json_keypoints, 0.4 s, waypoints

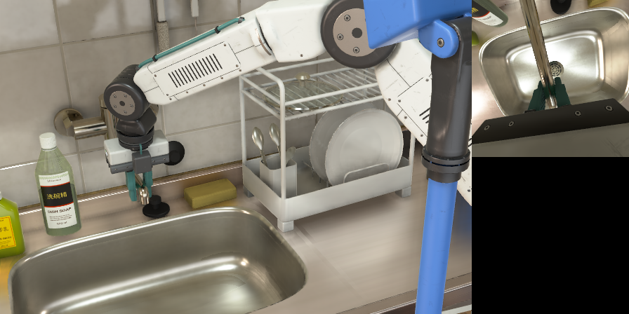R 696 518 975, 17 1 -99, 9 -100 0, 18. Camera -464 638 1607, 87 -24 -44, -28 -96 -4
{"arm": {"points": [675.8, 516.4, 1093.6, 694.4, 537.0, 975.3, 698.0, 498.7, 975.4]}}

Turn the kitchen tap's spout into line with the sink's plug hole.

{"arm": {"points": [676.0, 516.5, 1095.2, 692.7, 557.1, 976.8, 700.2, 479.0, 977.1]}}
